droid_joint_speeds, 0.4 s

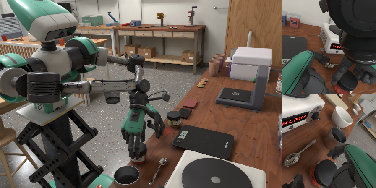R joints 106 16 -108 78 77 -104 137, 563 -111 62, 1 1 -100, 21 -98 -1, 84, tips 15 -3 124, 24 96 126, 7 97 125, -10 40 62, -22 39 56. L joints 77 43 -84 108 32 -33 111, 554 -42 84, 8 -80 -60, -100 -7 -4, 89, tips 15 4 125, 24 -102 126, 6 -99 125, -10 -40 63, -22 -40 57. Torso joints 234. Camera 907 -681 564, -45 80 -40, 88 48 -5

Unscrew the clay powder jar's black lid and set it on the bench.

[0.17, 0.00, 0.06, 0.19, 0.04, -0.01, 0.15, 0.11, 0.000, -0.001, 0.002, 0.000, 0.005, 0.000, -0.003, 0.001, 0.000, 0.001, -0.001, 0.007, -0.001, 0.000, 0.004, 0.90, 0.24, -0.68, -0.24, 2.09, 0.32, -2.37, 0.11, -0.001, -0.003, 0.000, 0.000, 0.007, 0.000, 0.001, 0.004, 0.000, 0.000, 0.003, 0.003, 0.001, 0.000, 0.002, 0.001]
